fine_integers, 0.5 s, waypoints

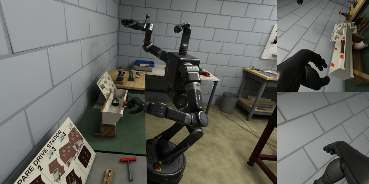R 453 -290 776, 94 30 -16, 34 -87 35, 96, tips 15 -12 123, 21 106 124, 4 106 125, -13 107 122, -28 104 102. L 418 381 300, 64 -30 -71, -15 85 -50, 22, tips 15 -28 125, 24 -65 126, 6 -65 126, -10 -40 66, -22 -39 59. Base. Camera 506 1177 772, -14 -90 -40, -99 12 9
45317,-28957,77648,22279,7833,20185,9600,1494,-1203,12306,2111,10567,12423,394,10636,12532,-1255,10671,12162,-2816,10438,10222,41836,38057,29960,-4221,23989,-5782,2200,1483,-2822,12473,2384,-6542,12562,603,-6502,12555,-970,-4015,6574,-2151,-3939,5942,0,0,0

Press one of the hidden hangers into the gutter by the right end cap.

45322,-28952,77660,22268,7780,20217,9600,1492,-1200,12307,2112,10562,12425,393,10631,12533,-1256,10666,12164,-2816,10434,10224,41904,38065,29979,-4207,23983,-5794,2194,1525,-2751,12478,2421,-6594,12508,606,-6497,12558,-971,-3965,6507,-2119,-3932,5854,4130,10330,1575
